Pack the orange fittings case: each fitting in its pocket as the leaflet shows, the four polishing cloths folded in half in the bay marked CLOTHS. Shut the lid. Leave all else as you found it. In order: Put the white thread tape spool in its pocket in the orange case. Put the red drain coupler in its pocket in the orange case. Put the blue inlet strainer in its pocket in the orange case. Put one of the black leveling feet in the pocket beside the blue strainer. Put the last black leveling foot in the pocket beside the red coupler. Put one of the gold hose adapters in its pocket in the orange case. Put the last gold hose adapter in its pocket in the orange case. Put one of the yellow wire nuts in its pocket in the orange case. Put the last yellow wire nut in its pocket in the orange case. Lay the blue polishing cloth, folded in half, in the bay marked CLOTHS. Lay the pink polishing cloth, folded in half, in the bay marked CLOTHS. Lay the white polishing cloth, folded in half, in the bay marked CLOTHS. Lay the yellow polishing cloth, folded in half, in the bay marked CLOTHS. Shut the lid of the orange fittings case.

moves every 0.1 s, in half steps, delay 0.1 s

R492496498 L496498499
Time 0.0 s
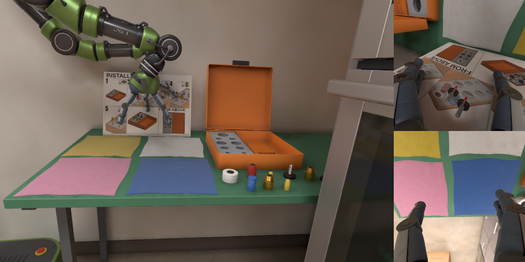C516 R460544429500600500599500517126t500425646i512574647m488574647e399457409 L459543523547588508413548485126t500575645i512426647m488426647e362483506

E491502
E469507
L498498499 E436515
E401522
E373529
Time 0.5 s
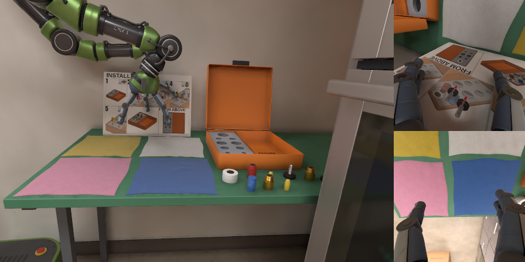C516 R460544429500600500599500517126t500425646i512574647m488574647e400456410 L459543523547588508413548485126t500575645i512426647m488426647e362483506

E356532
E353533
E364531
E388526
E423518
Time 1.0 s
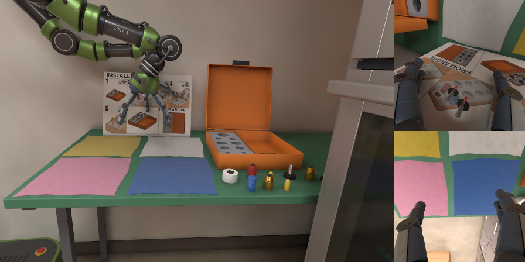C516 R460544429500600500599500517126t500425646i512574647m488574647e400456410 L459543523547588508413548485126t500575645i512426647m488426647e362483506

hold
hold
hold
hold
hold
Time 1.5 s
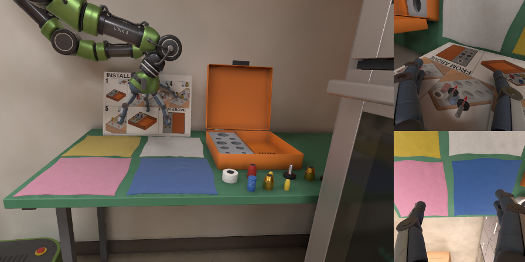C516 R460544429500600500599500517126t500425646i512574647m488574647e400456410 L459543523547588508413548485126t500575645i512426647m488426647e362483506

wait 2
B500498500
B500494500
B501486500
B502478500
B502471500
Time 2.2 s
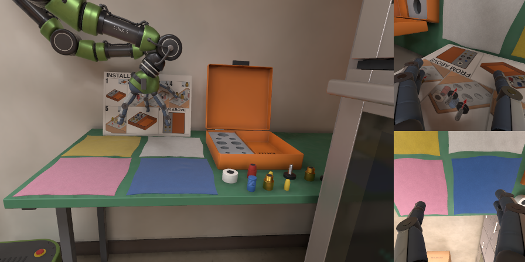C516 R461544425500600499599500517126t500425646i512574647m488574647e401456405 L460544519547588508414548485126t500575645i512426647m488426647e364483501

B502464500
B503457499
B504451499
B504446500
B504441500
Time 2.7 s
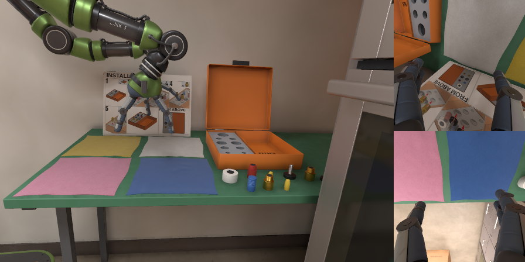C516 R467544402500600500599500517126t500425646i512574647m488574647e406456383 L466543496547588508413548485126t500575645i512426647m488426647e369483479

B504436500
B505433499
B505430499
B505428499
B505426500
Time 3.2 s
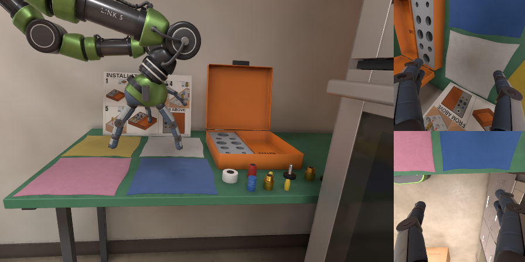C516 R475544368500600500599500517126t500425646i512574647m488574647e414456349 L474544462547588508413548485126t500575645i512426647m488426647e377483445

B505426500
B505426499
B505427499
B505429499
B505432500
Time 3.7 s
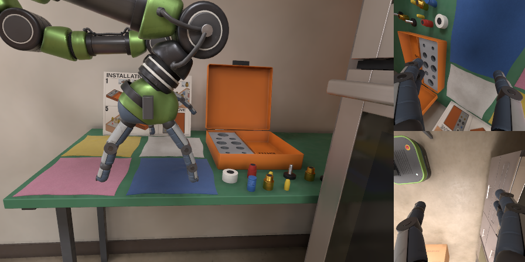C516 R484544331500600500599500517126t500425646i512574647m488574647e423456312 L483543425547588508413548485126t500575645i512426647m488426647e386483408

B505436500
B504440500
B503445499
B503451499
B503457500
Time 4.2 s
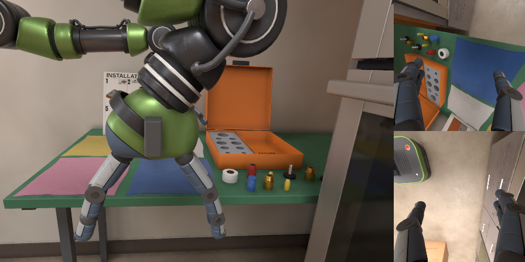C516 R491544301500600500599500516126t500425646i512574647m488574647e430456283 L491543395547588508413548486126t500575645i512426647m488426647e393483379

B503463500
B502469500
B502477500
B501485500
B501493500
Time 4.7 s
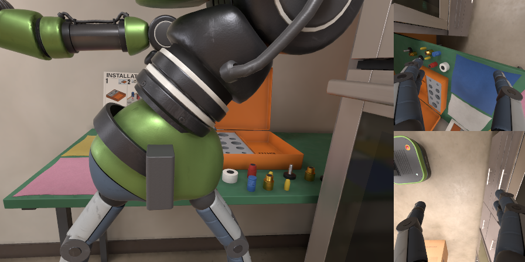C516 R494544287500600500599500516126t500425646i512574647m488574647e433456269 L494543381547588508413548486126t500575645i512426647m488426647e397483365

hold
hold
hold
hold
hold
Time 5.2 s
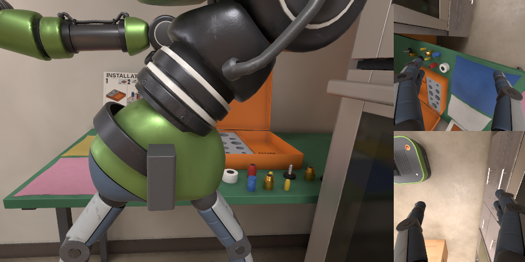C516 R494544288500600500599500516126t500425646i512574647m488574647e434456268 L494544381547588508413548485126t500575645i512426647m488426647e397483365

R493504493501496499500t500501500i500499500m500499500 L496496499500494497500
R493510493504492496500t500510500i500490500m500490500 L493496504501486496500
R493516493504486493500t500512500i500488500m500488500 L490498510500478494500
R492518491504484493500t500511499i500489499m500489499 L489498511500476494500
R492520491504484493500t500510499i500490499m500490499 L486496511500474492500
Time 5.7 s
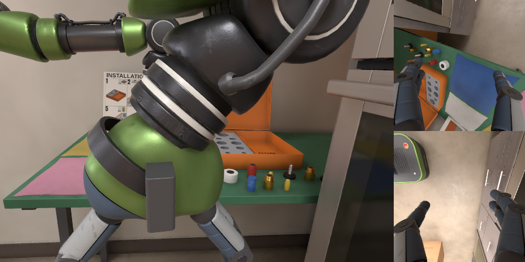C516 R494547286502600502597497523107t500437646i512561647m488561647e431462267 L493543382548587513417550477126t500575645i512426647m488426647e395485365

R492522489504482493500t500511500i500489500m500489500 L486496511500472492500
R490522487506482492500t500512500i500488500m500488500 L483498511500468492500
R489524486506480492500t500512500i500488500m500488500 L483496511499466493500
R486524486506478492500t500504500i500497500m500497500 L477496511497466492500
R484524484506476492500t500516499i500488500m500488500 L475494511497464492500
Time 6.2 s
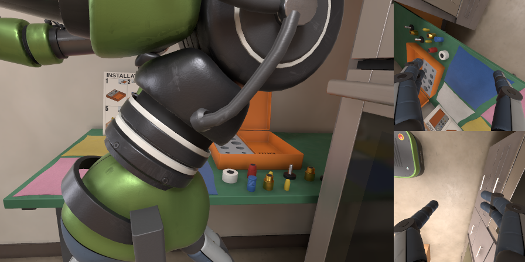C516 R493552284507600507593491536076t500453645i512546647m488546647e425471265 L490543385549584523427554459126t500575645i512426647m488426647e390489364

R482522484504476493500t500504500i500497500m500497500 L472494511496462490500
R479522482504476493500t500514498i500488499m500488499 L470494510497460492500
R476522482503476492500t500496500i500502500m500502500 L467494510496460490500
R473522479503474492500 L466494508494460492500
R470520479503474492500 L462494507494458492500
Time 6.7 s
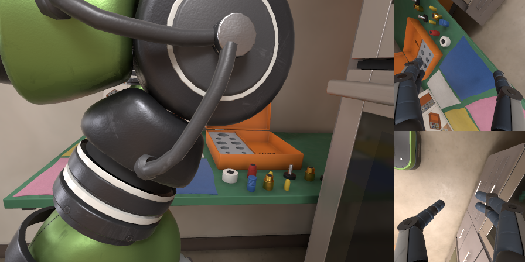C516 R489557281511599511584485551064t500459645i512541647m488541647e416482262 L484542388546582535445557439126t500575645i512426647m488426647e383494363

R466518477501472493500 L460494506492458491500
R463516477501472493500 L456494504492456491500
R460514474500472494500 L455494503490456493500
R456512473500472494500 L452492500490456493500
R453510470499472496500 L449492497487456493500
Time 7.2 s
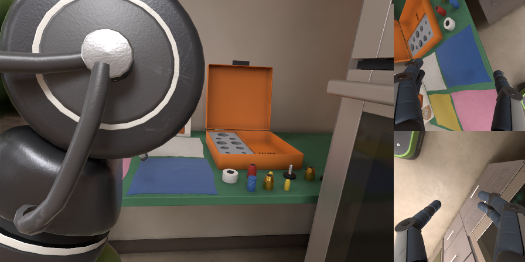C516 R482561276513598515571481567069t500456645i512543647m488543647e404491258 L475541389538582543471555422126t500575645i512426647m488426647e375498362

R451506470499472496500 L448492496487456493500
R446504469499472496500 L446492494486456494500
R444502469497472497500 L445492490484456496500
R442500467497472497500 L445492487484456496500
R441496466496472499500 L443492483483456494500
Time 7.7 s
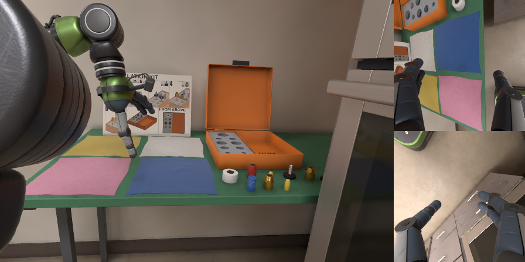C516 R471562269512598516555480581069t500456645i512543647m488543647e390500254 L464539387527585545501546411126t500575645i512426647m488426647e366502361

R438494466496474499500 L443492483482456496500
R435490466494474500500 L443490480480458497500
R434488464494474500500 L443488477480458497500
R432484463493474499500 L443488474480460497500
R431482464493476499500 L445488473480460497500
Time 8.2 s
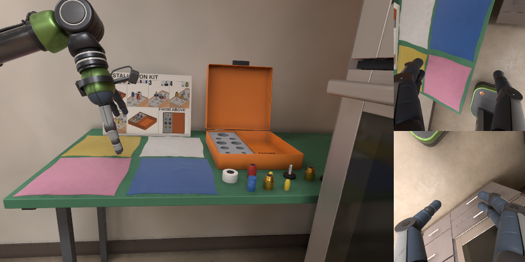C516 R458560262510598515538482591069t500456645i512543647m488543647e375505250 L452538383516590539530534411126t500575645i512426647m488426647e356505359

R431480464493478501500 L446488472480462500500
R431478464492478503500 L446486472480464500500
R431476464492478503500 L451486470479464501500
R432474466492478503500 L452484469477466500500
R432474466492480503500 L453484467477466500500
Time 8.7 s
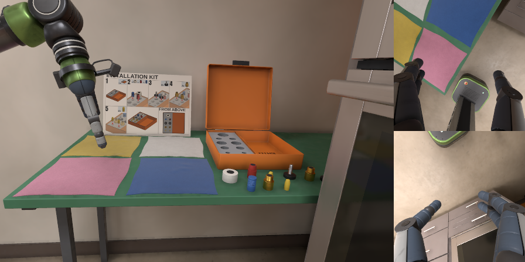C516 R444555254507599511523488597069t500456645i512543647m488543647e360508247 L441535376507596528554520418126t500575645i512426647m488426647e348507357

R435472466492482503500 L453482467479468499500
R436472467492484503500 L455484469480470500500
R438470469493484504500 L458482469480474500500
R439470470493484504500 L460482469480474503500
R442470470493486504500 L465482470482476501500
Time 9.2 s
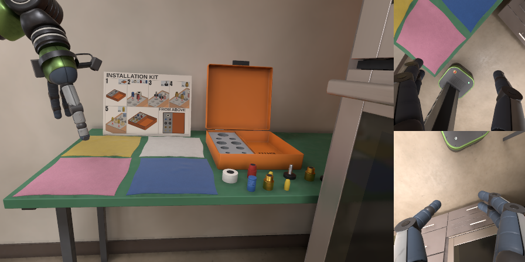C516 R431549247504600506511494599069t500456645i512543647m488543647e347508244 L432531369503599515570508429126t500575645i512426647m488426647e341508356

R446470472493488504500 L466484472482478501500
R449472474493488504500 L469484472483480500500
R453474479493490504500 L470482473484482501500
R458476480493490504500 L475484477486484503500
R472482486 L482488484490490501500
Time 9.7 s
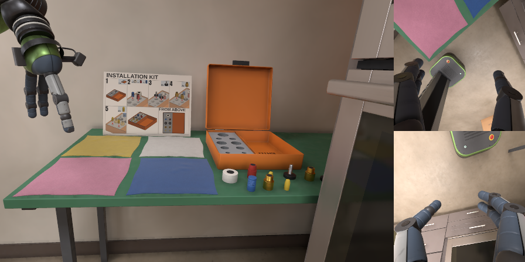C516 R420544242501600501502499600069t500456645i512543647m488543647e338507242 L426528363500600503580501440126t500575645i512426647m488426647e335508354

hold
hold
hold
hold
hold
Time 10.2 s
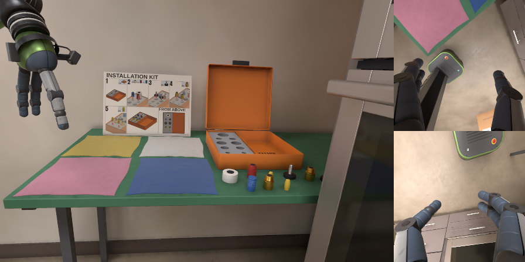C516 R419543241500600500501500600069t500456645i512543647m488543647e337506242 L425528362500600500581500442126t500575645i512426647m488426647e334508354

R496498501
L494498500
hold
hold
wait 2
B503499504
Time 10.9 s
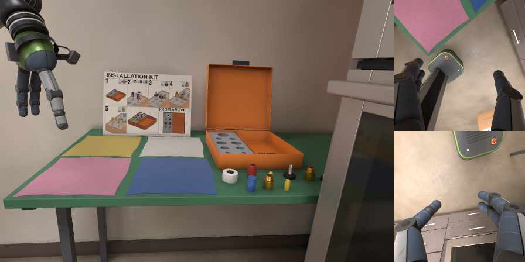C516 R418542241500600500501500600069t500456645i512543647m488543647e336506242 L425527362500600500581500442126t500575645i512426647m488426647e334508354

B508497512
L500500500 B515494521
B521491529
R504502499 B527488537
R504502499500500500500 B533486546
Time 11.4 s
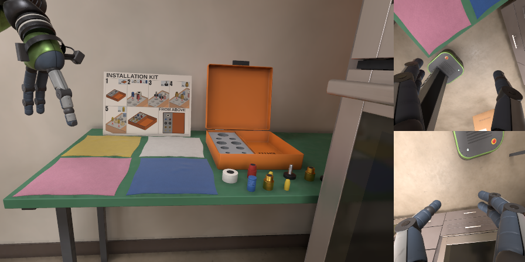C516 R431542247500600500493500600069t500456645i512543647m488543647e349506241 L427527369500600500586500448126t500575645i512426647m488426647e338508353

B539484553
B544483560
B548482566
B552481572
B555479577
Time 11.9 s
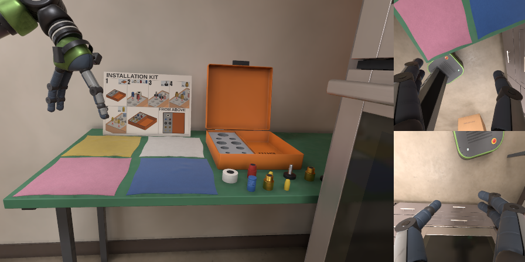C516 R463542268500600500471500596069t500456645i512543647m488543647e385506244 L434527385500600500595500468126t500575645i512426647m488426647e350508351

B558478581
B561478584
B563477586
B564477588
B564477588
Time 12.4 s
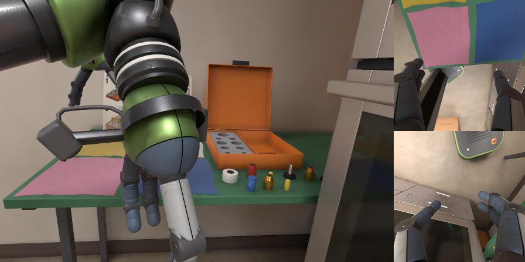C516 R499542306500600500444500583069t500456645i512543647m488543647e431506261 L436527410500600500600500498126t500575645i512426647m488426647e365508352

B563477587
B562477586
B560478584
B558479580
B555480576
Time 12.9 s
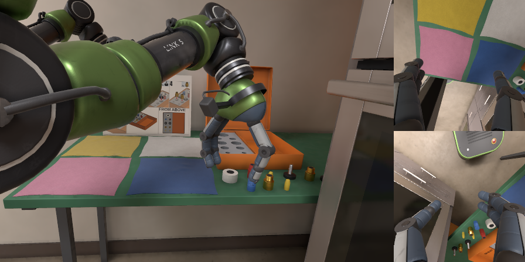C516 R521543355500600500422500563069t500456645i512543647m488543647e469506291 L430527435500600500596500528126t500575645i512426647m488426647e380508358

B552481571
B547482566
B542483559
B537485552
B532487544
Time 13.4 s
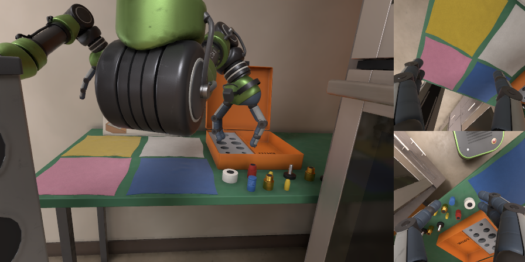C516 R528543394500600500410500543069t500456645i512543647m488543647e492506320 L421528452500600500587500549126t500575645i512426647m488426647e389508366

B526489537
B520491529
B514494520
B508497510
hold
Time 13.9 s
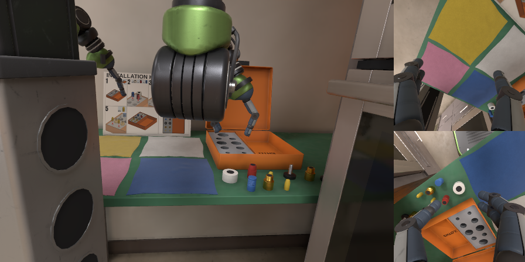C516 R528543411500600500406500535069t500456645i512543647m488543647e499506333 L416528458500600500583500556126t500575645i512426647m488426647e393508369

hold
hold
hold
hold
hold
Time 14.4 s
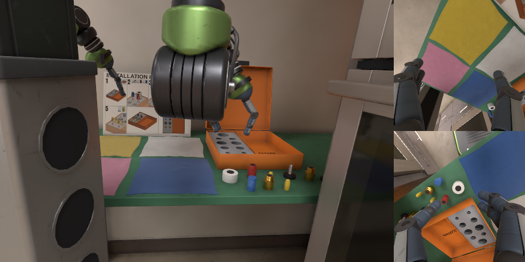C516 R527542410500600500406500535069t500456645i512543647m488543647e499506333 L416527457500600500583500556126t500575645i512426647m488426647e393508370

hold
hold
hold
E502500
E518501
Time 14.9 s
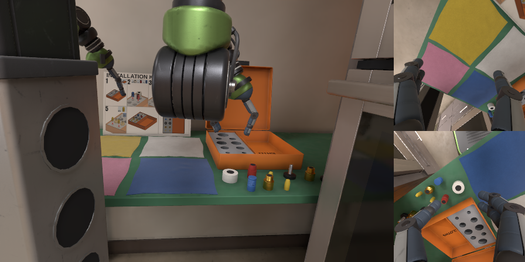C516 R527542410500600500406500535069t500456645i512543647m488543647e499506333 L416527457500600500583500556126t500575645i512426647m488426647e393508370

E547503
E582505
E612507
E629508
E627508
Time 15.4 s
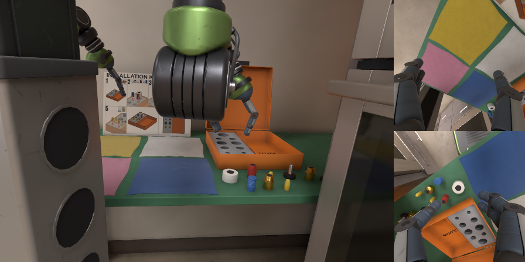C516 R527542411500600500406500535069t500456645i512543647m488543647e499506333 L416528458500600500583500556126t500575645i512426647m488426647e393508370

E608507
E573505
hold
hold
hold
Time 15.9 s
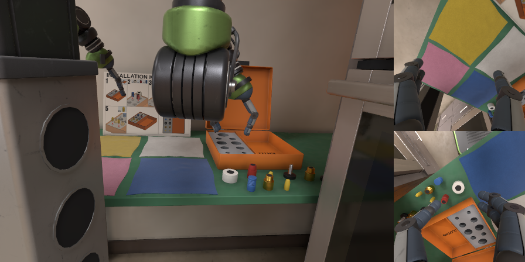C516 R527542410500600500406500535069t500456645i512543647m488543647e499506333 L416528458500600500583500556126t500575645i512426647m488426647e393508370

hold
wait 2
R503518501t500501500i500498500m500498500
R503540503t500504500
R506564506t500501500i500499500m500499500
R509578507i500499500m500499500
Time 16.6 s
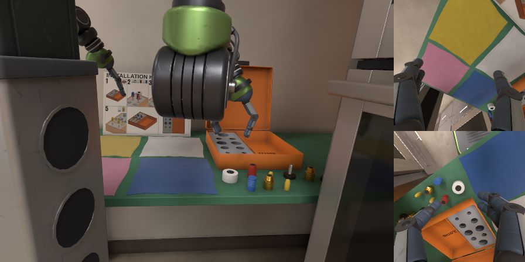C516 R528546411500600500406500535066t500458645i512541647m488541647e499506333 L416528458500600500583500556126t500575645i512426647m488426647e393508370

R509584507
R509586507
R507578508
R506566506
R503542503
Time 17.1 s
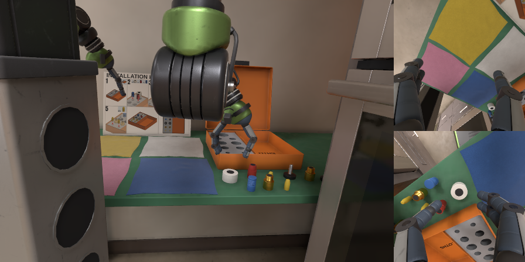C516 R530565413500600500406500535066t500458645i512541647m488541647e499507335 L416527458500600500583500556126t500575645i512426647m488426647e393508370

hold
hold
hold
hold
R500512500500498500500t500502500i500498500m500498500
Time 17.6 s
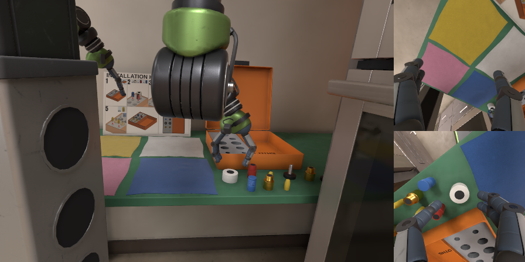C516 R530568413500600500406500535066t500458645i512541647m488541647e499507335 L416527458500600500583500556126t500575645i512426647m488426647e393508370

R502526499t500507500i500495500m500495500
R502542499t500503500i500498500m500498500
R501548497t500500501
R499548498t500498500
R499540498
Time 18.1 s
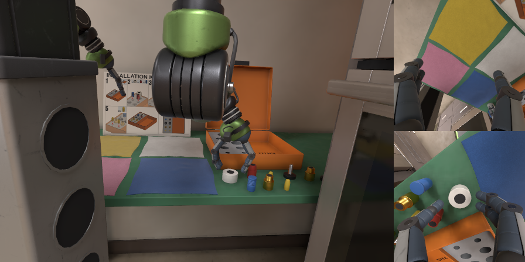C516 R530576414500600500406500534061t500460646i512538647m488538647e499507336 L416528458500600500583500556126t500575645i512426647m488426647e393508370

R499526498
hold
hold
hold
R502504499t500501500i500499500m500499500
R502506499t500504500i500497500m500497500
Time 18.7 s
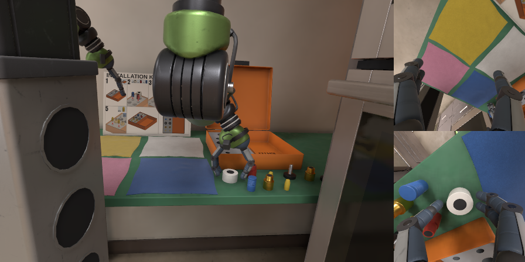C516 R530579414500600500406500534060t500461645i512538647m488538647e499507336 L416527458500600500583500556126t500575645i512426647m488426647e393508370

R500506500501500497500t500503500
Rt500504500i500496500m500496500
Rt500501500i500499500m500499500
R499500498t500499500
Rt500499500i500501500m500501500
Rt500505500i500495500m500495500
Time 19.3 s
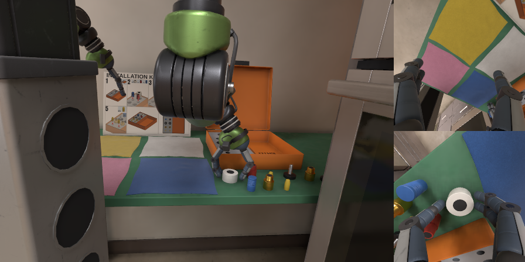C516 R530580414501600500406501534055t500463645i512535647m488535647e499507336 L416527458500600500583500556126t500575645i512426647m488426647e393508370

Rt500510500
Rt500505500i500495500m500495500
Rt500505500i500495500m500495500
Rt500501500i500499500m500495500
Rt500504499i500498499m500498499
Rt500509498i500494499m500495499
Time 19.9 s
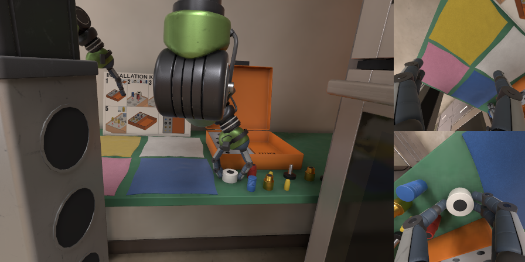C516 R530580414501600500406501534042t500470646i512530647m488529647e499507336 L416527458500600500583500556126t500575645i512426647m488426647e393508370

Rt500513497i500490498m500492498
Rt500513497m500490498
Rt500513496i500488497m500489497
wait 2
R499480498t500512497
R501462497
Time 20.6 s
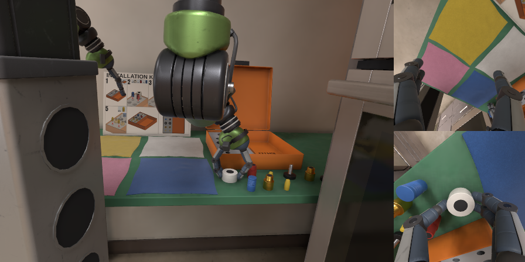C516 R530580414501600500406501534040t500472645i512530646m488529646e499507336 L416528458500600500583500556126t500575645i512426647m488426647e393508370

R501444497
R499436498
R499426504500498500500
R501420515500494500500
R502416529500488500500
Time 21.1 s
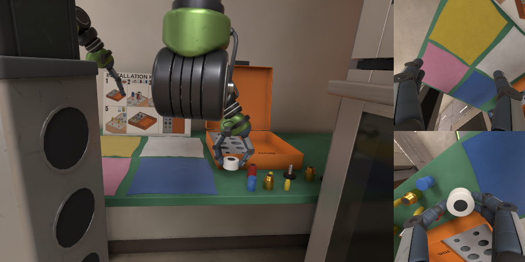C516 R531566415501600501406501533040t500472645i512530646m488529646e499507335 L416527457500600500583500556126t500575645i512426647m488426647e393508370

R502422544500484500500
R501442557500480500500
R502464567500478500500
R503484575498474501500
R505492583500472500500
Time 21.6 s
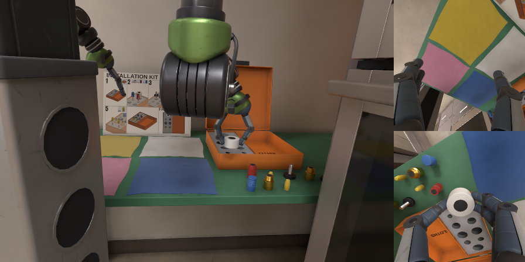C516 R531555427501600500402501519040t500472645i512530646m488529646e500508345 L416528458500600500583500556126t500575645i512426647m488426647e393508370

R504494592501470502500
R505494600503470501500
R508494607502470499500
R507496612502468499500
R508496616502468499500
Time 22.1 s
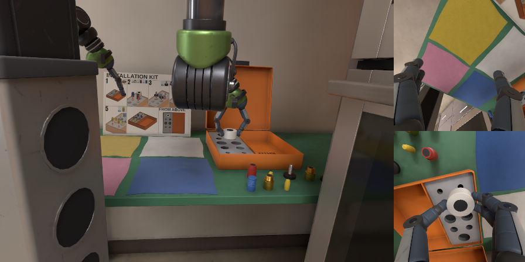C516 R532554448500600500400500497040t500472645i512530646m488529646e503507362 L416527458500600500583500556126t500575645i512426647m488426647e393508370

R506496616502468499500
R506496614502470499500
R504496611502472499500
R502496605502474499500
R502498599502476499500
